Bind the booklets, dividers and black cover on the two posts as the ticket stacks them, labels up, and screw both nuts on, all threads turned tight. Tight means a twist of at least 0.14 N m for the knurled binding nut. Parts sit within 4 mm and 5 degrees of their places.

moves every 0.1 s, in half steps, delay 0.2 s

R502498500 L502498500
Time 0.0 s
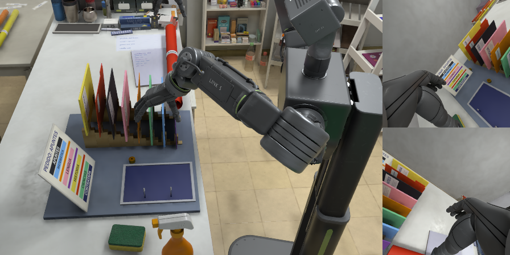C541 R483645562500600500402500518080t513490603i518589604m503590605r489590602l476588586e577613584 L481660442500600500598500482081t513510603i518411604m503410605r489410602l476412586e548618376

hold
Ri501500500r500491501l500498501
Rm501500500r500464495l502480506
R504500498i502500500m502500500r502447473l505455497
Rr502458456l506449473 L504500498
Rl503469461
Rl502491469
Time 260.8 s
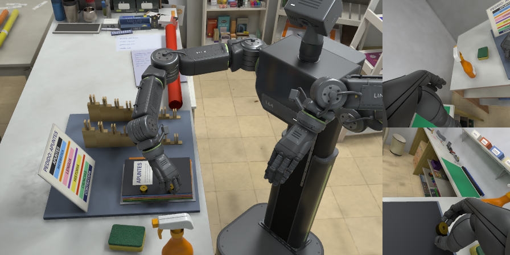C541 R486728443500600500573500432022t512522605i520556606m505557605r492534555l482533550e480677529 L556668407500600500575500566081t513510603i518411604m503410605r489410602l476412586e650625420

R500500504500588500500t502519494i498491497m499491497r500500497l500500498
R502498502500610502500t502515495i499492497m499492497e494436548
R502498502498618500500t502518494i499490497m500491497
R502498502498622500500t501519493i498489497m500491496r500500498l501500498e507420513
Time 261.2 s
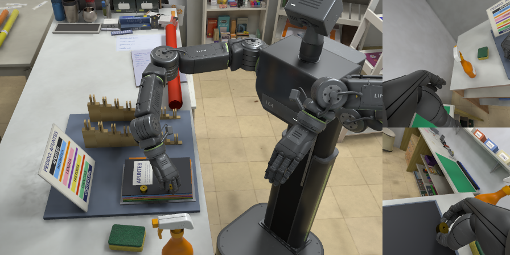C541 R486729443499600501549501413014t513527604i520554605m505554605r492534554l482533549e479673536 L556668407500600500575500566081t513510603i518411604m503410605r489410602l476412586e650625420

R504498502496622498500t501521492i498488496m500490496r500500498e508446497
R502498502496626498500r500500498l501500498
R502498500496636500500t502518493i498489496m500491496r500500498l500500498
R500498500496644502500t502515495i498492498m500493497r500500498e520486429
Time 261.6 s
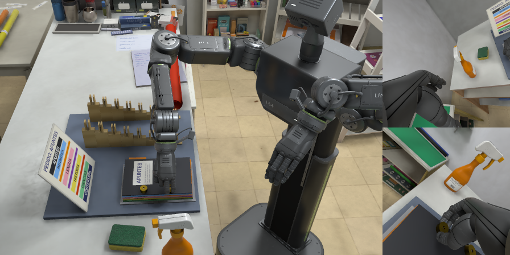C541 R487729443500600502485502401013t512528604i521553605m505554605r492534551l483533546e480662537 L556668407500600500575500566081t513510603i518411604m503410605r489410602l476412586e650625420

R500498500498650504500t502512496i498493498m500494498r500500498l500500498e534476402
R500498500498650504500t502511496i498494498r500501498l500501498e556452380
R498498502500652504500t501509497m500496498e581432366
R498498502502648504500t501509497e599430364
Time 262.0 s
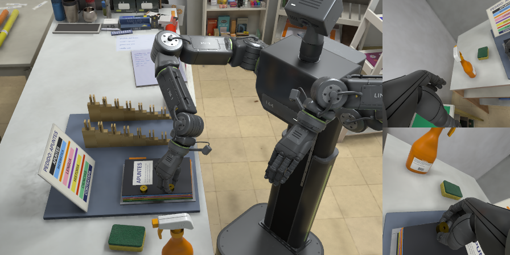C541 R487729443502600501420502440014t512527604i521553605m505554605r492534549l482533544e485659524 L556668408500600500575500566081t513510603i518411604m503410605r489410602l476412586e650625420

R498498504502640504500t502513496i499494498m500495498r499501499l500501500e607442374
R500496504502620504500t503520493i498491498m500493498e595464397
R500496504500590504500t504526489i498489496m500491496r500501499e574482424
R500496504500554502500t502515495i499494498m500495498e550488454
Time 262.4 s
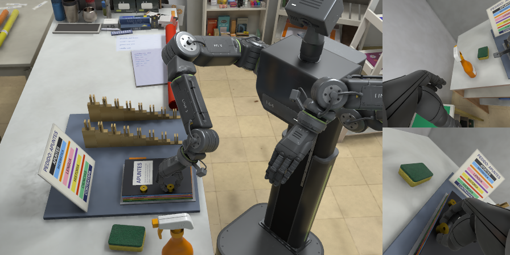C541 R487729443501600500401501514014t512525604i520552604m505553604r492535547l482535543e500649504 L556668407500600500575500566081t513510603i518411604m503410605r489410602l476412586e650625420

R500496504500516500500t500501500i500500499m500500499r500499500
R500496504500478500500t500499500i500502500m500501500
R500496504500438498500t501499500i500502500m500502500
R502498506502404498500t501499500i500503500m500503500e457484561
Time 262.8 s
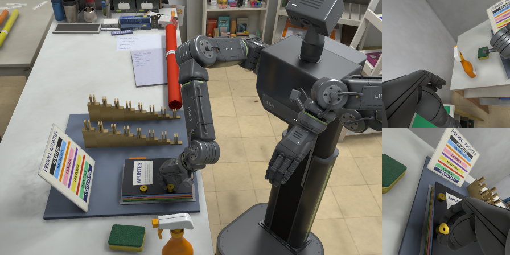C541 R487729443500600500409500541016t511524604i520552604m505553604r492535547l482535543e505646499 L556668407500600500575500566081t513510603i518411604m503410605r489410602l476412586e650625420

R502500504502378498500t500499500i500503500m500503500e420512594
R504500504500362498500e402536616
R502498504498354500500t499499499e406546625
R502498504498350500500i500501500r500500501l500499500e417552626
